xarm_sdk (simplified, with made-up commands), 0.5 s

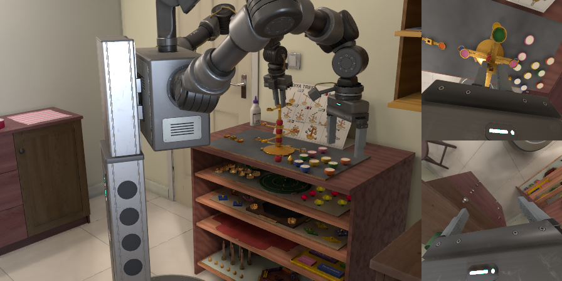R 382 -495 271, 0 0 -100, 0 100 0, 110. L 566 242 214, 18 9 -98, 46 -89 0, 21. Base. Camera -263 -1435 619, 29 91 -29, 95 -30 -2
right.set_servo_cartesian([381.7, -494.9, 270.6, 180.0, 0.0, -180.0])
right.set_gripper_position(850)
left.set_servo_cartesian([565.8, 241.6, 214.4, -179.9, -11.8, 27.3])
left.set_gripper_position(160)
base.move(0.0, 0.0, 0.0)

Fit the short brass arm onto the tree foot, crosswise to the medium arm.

right.set_servo_cartesian([381.6, -494.7, 270.8, 180.0, 0.0, -180.0])
left.set_servo_cartesian([565.1, 242.1, 174.2, -180.0, -11.8, 27.3])
left.set_gripper_position(114)
base.move(0.1, 0.0, 0.0)
